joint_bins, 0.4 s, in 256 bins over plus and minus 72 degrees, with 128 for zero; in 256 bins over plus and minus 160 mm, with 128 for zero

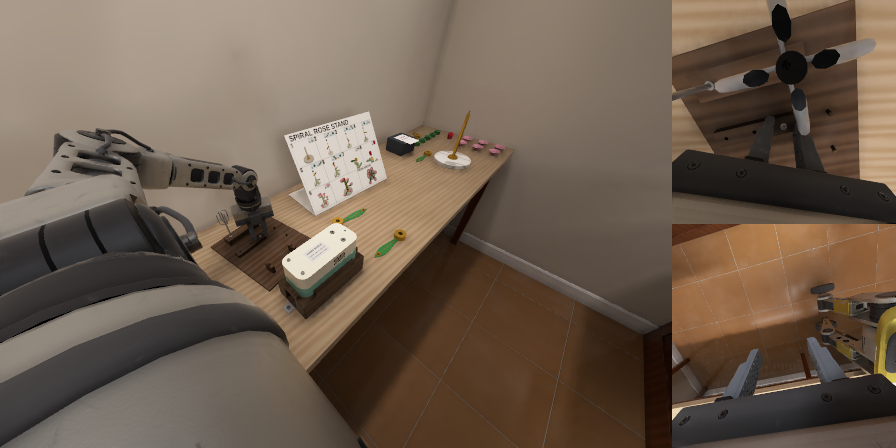R joints 103 56 -76 125 -70 105 -17, 328 -201 345, 0 0 -100, -100 0 0, 60. L joints 0 86 -33 74 -84 57 -125, 293 609 32, 0 0 -100, 95 -31 0, 26. Torso joints 472. Base. Head 45 42. Camera 99 59 552, 52 53 -67, 71 -71 0

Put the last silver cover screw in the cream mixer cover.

128 128 128 128 128 128 128 139 128 128 128 127 128 128 127 0 128 128 128 128 128 128
